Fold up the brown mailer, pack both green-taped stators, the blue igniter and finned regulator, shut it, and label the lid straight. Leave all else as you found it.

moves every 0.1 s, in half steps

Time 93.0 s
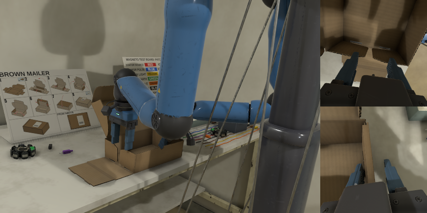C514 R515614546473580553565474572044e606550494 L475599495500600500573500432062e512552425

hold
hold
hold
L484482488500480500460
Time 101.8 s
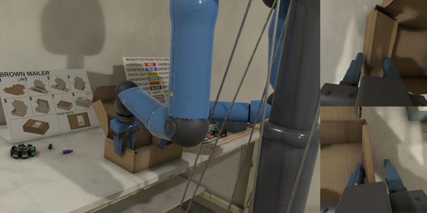C514 R515614546473580553565474572044e606550494 L478605497493596527571486569045e519551412

L484524504497490541500
L476524503514496528497
L470522506521500524500
L469518510521502524500
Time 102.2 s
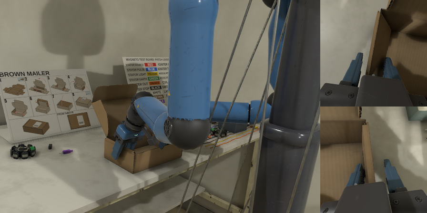C514 R515614546473580554565474572044e606550494 L474610498468590531569500572045e520550406

L467512508519500522500
L468510502513500521500
L473510497502500516500
L481510494494500513500
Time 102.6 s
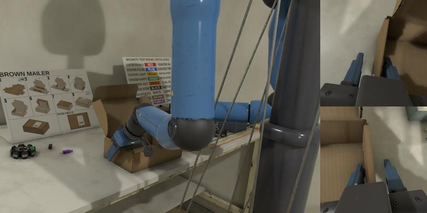C514 R515614546473580554565474571044e606550495 L469611499457581540570502572043e521549402

L485508494489498511500
L485508494487498512500
L487506494487498510500
L487506494489498509500
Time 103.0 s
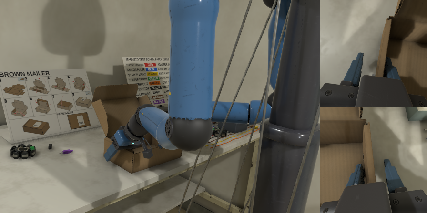C514 R515614546473580554565474571044e606550495 L467612497450580534569512571043e520549403

L487508496491498507500
L490510497493498505500
L490514497495498505500
L490518497495498505500
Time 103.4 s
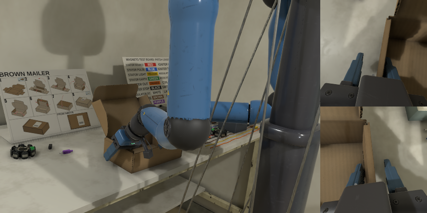C514 R515614546473580554565474571044e606550495 L467612497448579532569516571043e519549404

L492522497493498505500
L492526497491498507500
L492530497491498507500
L492530497491496507500
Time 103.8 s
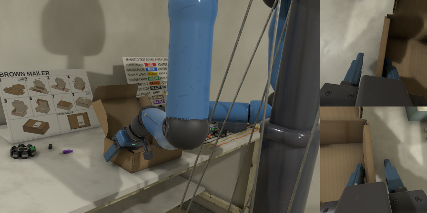C514 R515614546473580554565474571044e606550494 L467613497447579530569520570043e518550405

L492528497493496507500
hold
hold
hold
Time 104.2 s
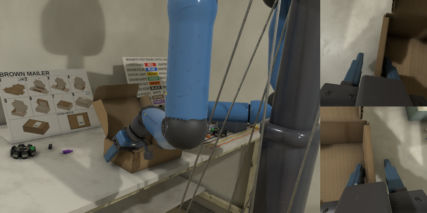C514 R515614546473580554565474571044e606550494 L467613497447580528569521569042e518550406

R497506506497502510500 L496502501506496497540
R490486503484504520500 L504476503513496488540
R497450494476504519500 L516432496511496476540
R509416479467502510500 L522402485503496463540
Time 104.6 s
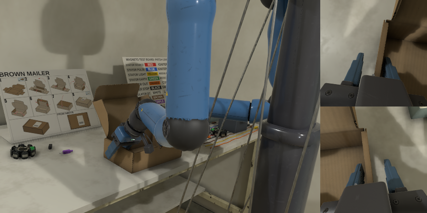C514 R514609546467584544569489572044e608550492 L469607497456584532569509572047e520549403

R517402472465500496500 L499410478494494467540
R513408476472500485500 L465434476489494475532
R504446487484500488500 L423474478490494485500
L391508480495492495500
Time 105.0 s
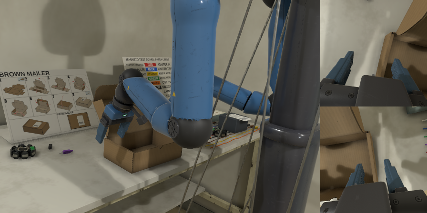C514 R518591541472592526569500572044e605550492 L462593492472592526567499575086e521551411

R498502500498500498500 L381520481498490498500
L383520483498488498500
L384518491498488500500
L383518501498490500500
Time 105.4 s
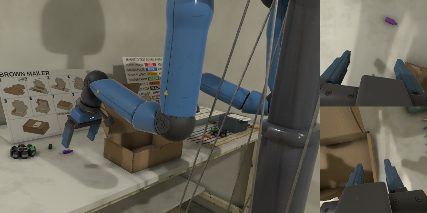C514 R517591541473593526569500572044e604550492 L436597489471593522560499580094e513552424

L381520513498490500500
L380520523500488500500
L385520533500488500500
L388518541498490500500
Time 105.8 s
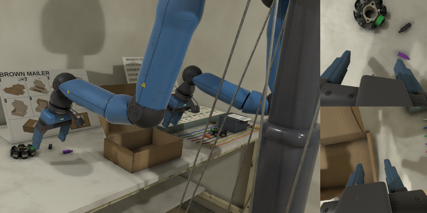C514 R517591541473593526569500572044e604550492 L410602493470593519553499585094e493548437

L389516543498490500500
L396514540500490498500
L437508524
R500500500 L479500509
